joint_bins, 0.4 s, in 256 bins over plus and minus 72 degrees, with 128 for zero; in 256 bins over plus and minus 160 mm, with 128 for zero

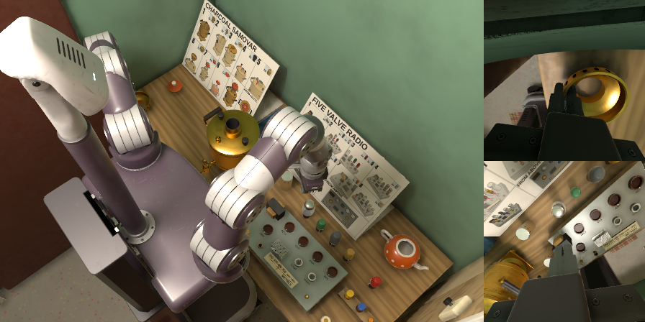R joints -8 21 39 99 1 22 37, 398 -139 259, -1 0 -100, -50 -87 0, 1. L joints 73 70 35 52 0 23 2, 186 610 48, 0 1 -100, 97 -26 0, 6. Torso joints 880. Base. Camera -80 -465 1483, 28 37 -88, 78 -62 -2

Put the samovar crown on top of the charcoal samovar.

128 128 128 128 128 128 128 15 128 124 130 131 128 127 128 0 128 128 128 128
